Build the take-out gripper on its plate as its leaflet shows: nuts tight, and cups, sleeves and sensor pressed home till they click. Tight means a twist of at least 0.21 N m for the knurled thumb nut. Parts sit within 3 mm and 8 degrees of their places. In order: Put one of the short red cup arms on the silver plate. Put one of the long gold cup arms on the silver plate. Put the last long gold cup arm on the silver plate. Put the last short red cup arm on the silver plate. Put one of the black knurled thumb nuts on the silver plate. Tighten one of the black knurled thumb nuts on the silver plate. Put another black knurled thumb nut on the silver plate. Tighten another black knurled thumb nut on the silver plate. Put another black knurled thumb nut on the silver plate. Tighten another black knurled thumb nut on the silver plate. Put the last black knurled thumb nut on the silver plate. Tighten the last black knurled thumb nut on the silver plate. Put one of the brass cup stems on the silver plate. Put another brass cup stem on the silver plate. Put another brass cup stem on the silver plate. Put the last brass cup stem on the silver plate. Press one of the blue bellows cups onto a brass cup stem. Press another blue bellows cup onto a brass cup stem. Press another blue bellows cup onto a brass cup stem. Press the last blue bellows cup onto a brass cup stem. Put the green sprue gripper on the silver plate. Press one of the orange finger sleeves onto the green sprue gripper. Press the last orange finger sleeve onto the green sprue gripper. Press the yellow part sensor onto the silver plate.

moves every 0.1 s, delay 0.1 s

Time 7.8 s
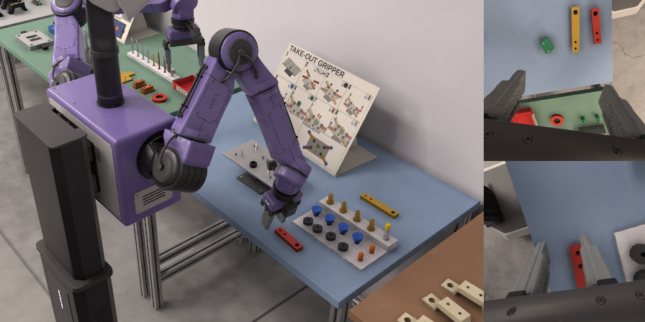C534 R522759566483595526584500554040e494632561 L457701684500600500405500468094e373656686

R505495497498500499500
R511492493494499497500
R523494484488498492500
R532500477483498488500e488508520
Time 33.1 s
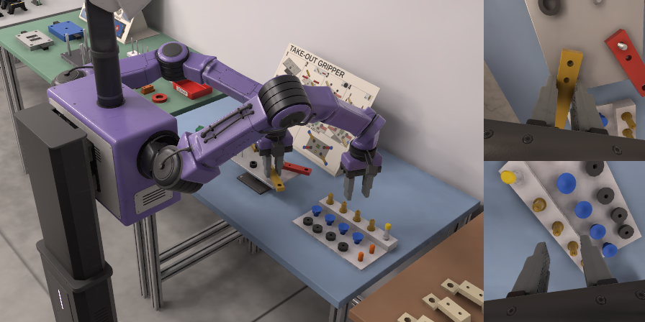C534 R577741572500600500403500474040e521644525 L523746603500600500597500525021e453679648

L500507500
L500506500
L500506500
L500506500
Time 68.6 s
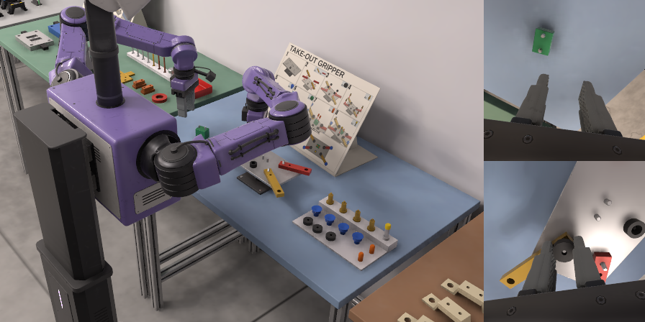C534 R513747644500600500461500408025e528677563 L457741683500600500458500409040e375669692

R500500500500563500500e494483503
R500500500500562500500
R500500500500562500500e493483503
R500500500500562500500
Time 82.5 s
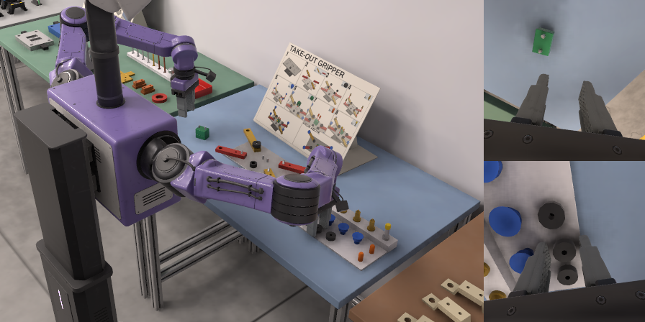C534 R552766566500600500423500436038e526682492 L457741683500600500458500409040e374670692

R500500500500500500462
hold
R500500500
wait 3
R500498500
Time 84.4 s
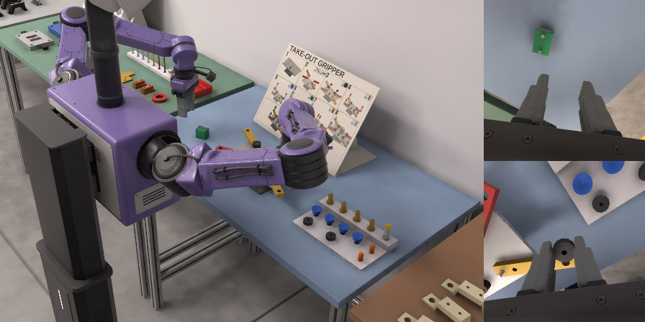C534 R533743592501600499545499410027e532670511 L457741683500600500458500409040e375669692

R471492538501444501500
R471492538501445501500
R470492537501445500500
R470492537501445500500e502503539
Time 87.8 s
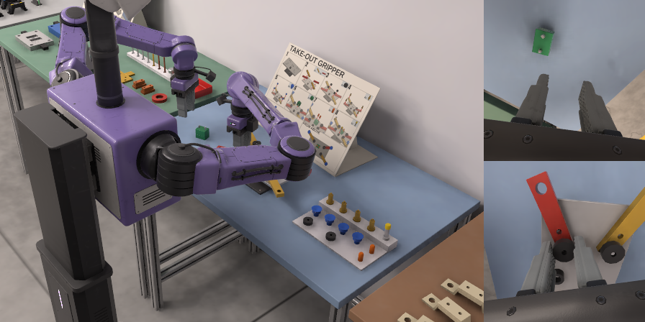C534 R501746634500600500566500576027e532698556 L457741683500600500458500409040e375670692

R500502500500561500500e502483499
R500502500500563500500
R500502500500563500500e501482500
R500502500500563500500
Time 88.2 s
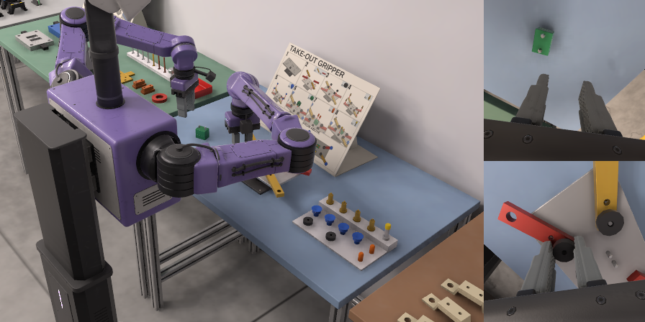C534 R501746634500600500600500509027e533691556 L457741683500600500458500409040e374670692

R500502500500563500500e499482501
R500502500500563500500e499481500
R500502500500562500500e498484502
R500502500500562500500
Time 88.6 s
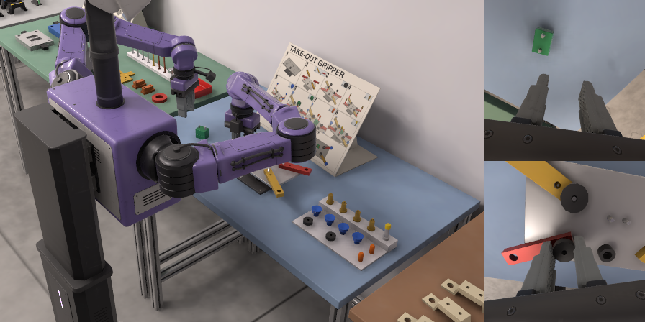C534 R501746634500600500575500434027e532684556 L456741683500600500458500409040e374670692

R500502500500563500500e497480501
R501502500499563500500
R501502500499563500500e495481503
R501502500500562500500
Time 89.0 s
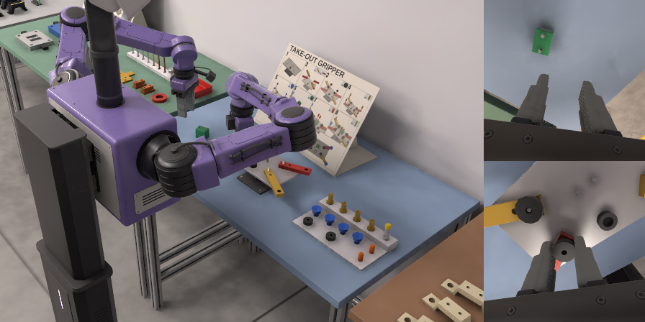C534 R501746634500600500503500400027e531676557 L456741683500600500458500409040e375670692

R500501500500562500500e494481502
R500501500500563500500
R500501500500563500500e492480503
R500502500500563500500
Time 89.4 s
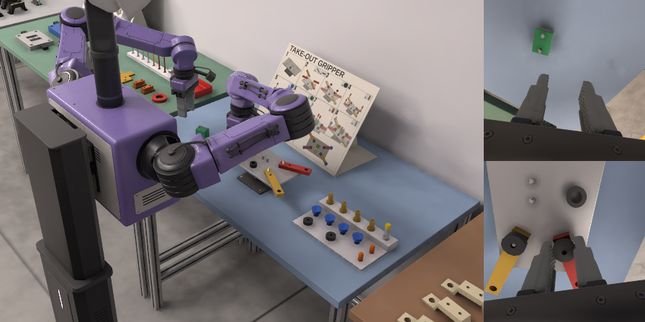C534 R501746634500600500430500429027e528669558 L457741683500600500458500409040e375670692

R500502500500562500500e491480503
R500502499500562500500
R500502499500562500500e488479504
R500502499500563500500
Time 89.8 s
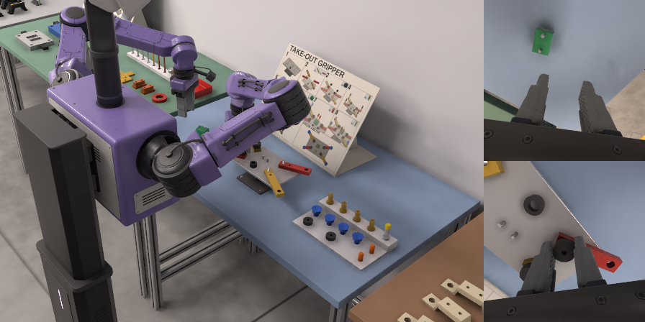C534 R501746634500600500400500502027e524660560 L457741683500600500458500409040e375670692

R500502499500563500500e484478505
R500502500500563500500
R500502500500562500500e482480506
R500502500500562500500
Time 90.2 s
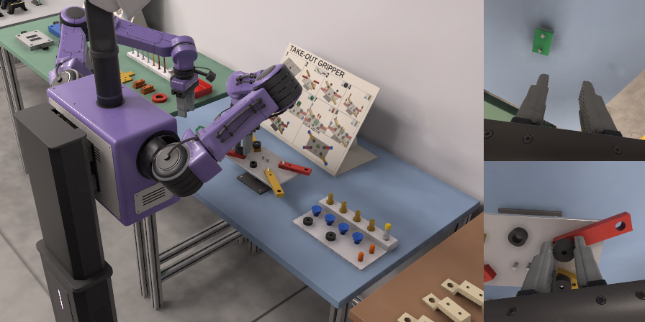C534 R501746634500600500433500574027e517652562 L457741683500600500458500409040e375670692

R500502500500562500500
R500502500500563500500e476480508
R500502500500563500500
R500502500500563500500
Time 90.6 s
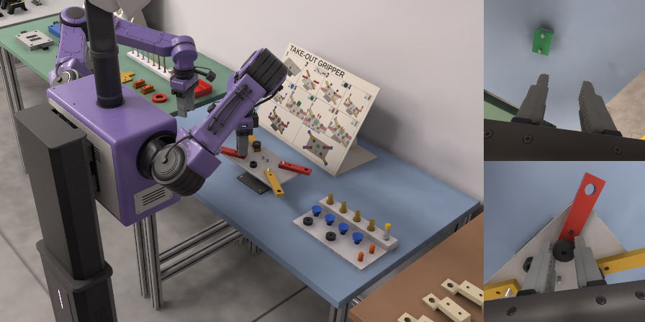C534 R502747634500600500507500600027e509645565 L456741683500600500458500409040e375670692

R500502500500562500500e471484510
R500502500500558500500e466484511
R500502500500540499500
R500502500500519499500
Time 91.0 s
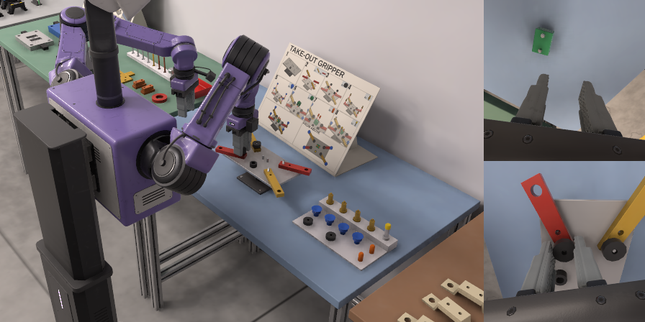C534 R501747634499600500575500566027e498639569 L457741683500600500458500409040e375670692

hold
hold
R501500500500500500500
hold
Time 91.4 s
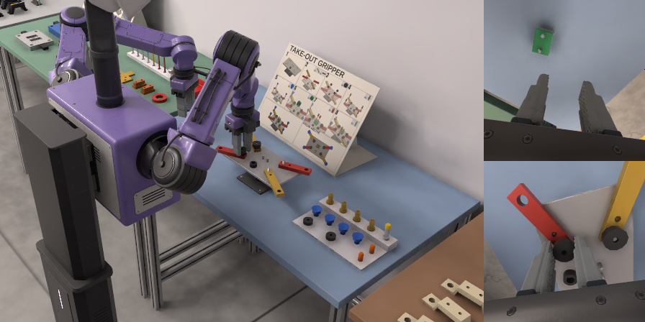C534 R501747634500600500581500559027e496638569 L457741683500600500458500409040e375670692

hold
hold
R501500500500500500500
hold
hold
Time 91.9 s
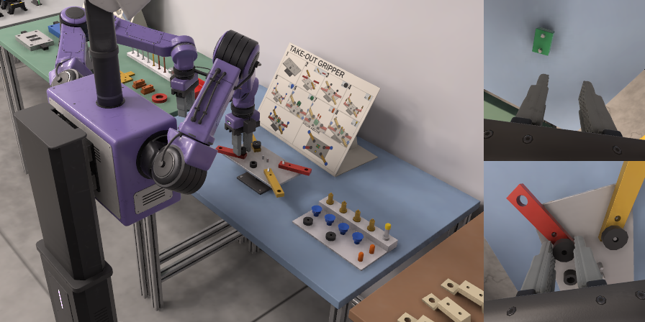C534 R501747634500600500582500558027e496638569 L456741683501600500458500409040e374670692

hold
R500500500500497500510
R500501500500487500507
R500501500500475500500
R499501500500459500500e520508494
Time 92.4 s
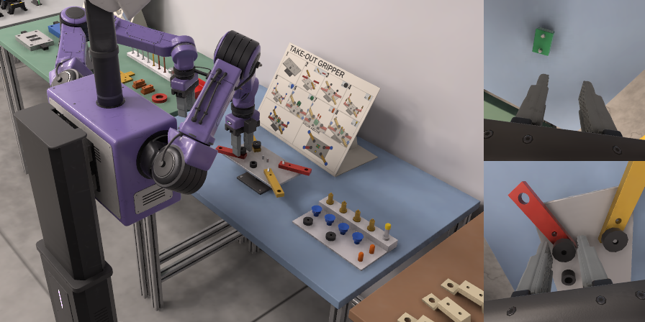C534 R502747634500600500572500569034e498639569 L457741683500600500458500409040e375670692

R499500500500447500500
R500500500500440500500e529515490
R501500500500438500500
R500500500500438500500e529519490
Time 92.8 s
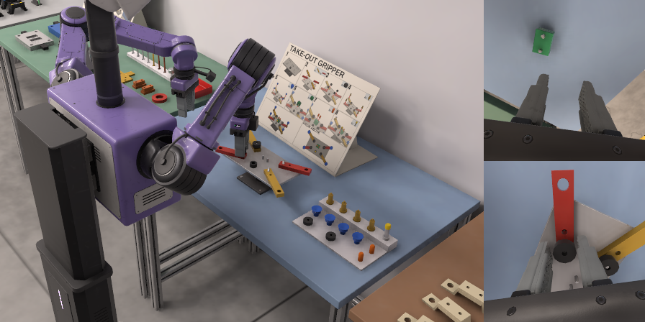C534 R501747634500600500508500600034e508644566 L457741683500600500458500409040e374670692

R500500500500438500500
R500500500500438500500
R500500500500438500500e523522492
R500500500500438500500
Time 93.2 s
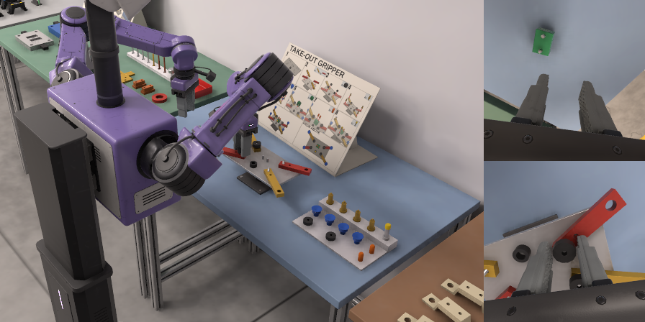C534 R501747634500600500433500574034e517651562 L457741683501600500458500409040e375670692

R500500499500438500500e520524493
R500500500500438500500
R500500500500438500500e516524495
R500500500500438500500
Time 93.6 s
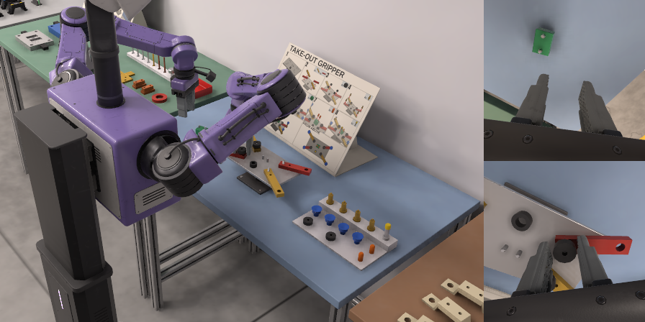C534 R501747634500600500400500503034e524660560 L457741683500600500458500409040e374670692

R500500500500438500500e513524496
R500500500500438500500
R500500500500438500500e510523497
R500500499500438500500
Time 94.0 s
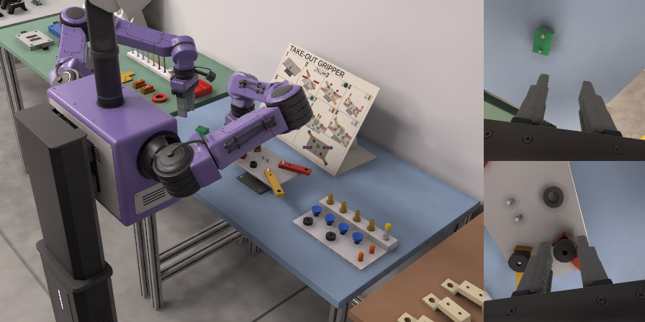C534 R502747634500600500429500430034e528668558 L457741683500600500458500409040e374670692

R500501499500438500500e508523498
R499501500500437500500
R500500500500437500500e506522499
R500500500500438500500
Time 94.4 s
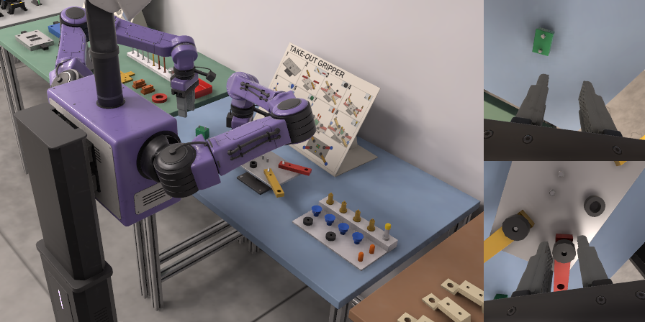C534 R501747634500600500502500400034e531676557 L457741683501600500458500409040e374670692

R500500500500438500500e505522498
R500500500501438500500
R500500500501438500500e503523499
R500500500500438500500
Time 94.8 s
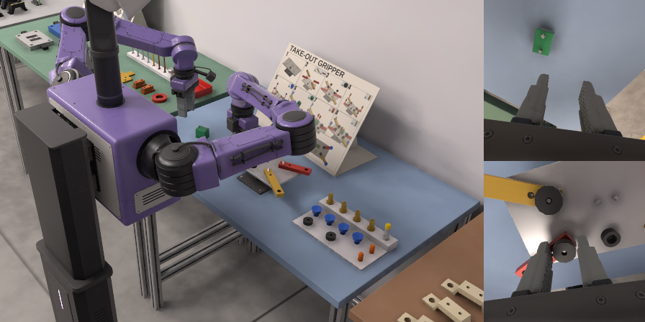C534 R502747634500600500574500432034e532684556 L457741683500600500458500409040e375670692

R500500500500438500500e501522501
R500500500500438500500
R500501499500438500500
R500500499500438500500e499520501
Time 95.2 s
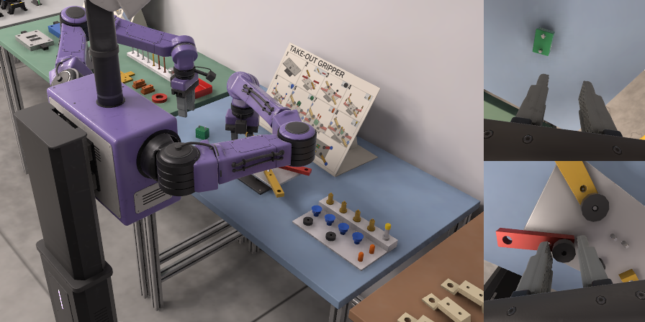C534 R502747634500600500600500506034e533691556 L457741683501600500458500409040e375669692

R500500500500437500500
R499500500500437500500
R500500500501441500500e498519500
R500500500500460500500
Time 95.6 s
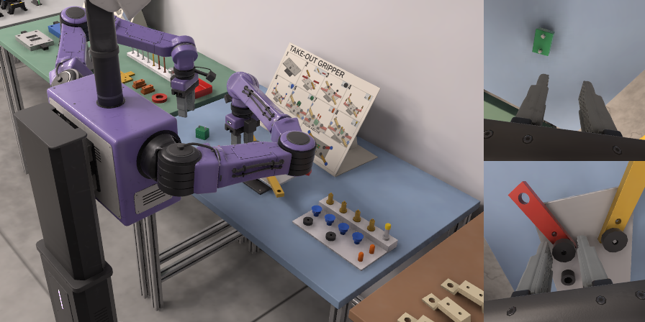C534 R501747634500600500565500576034e532698556 L457741683500600500458500409040e375670692

hold
R500500500500496500500
hold
hold
R500500500500512500466
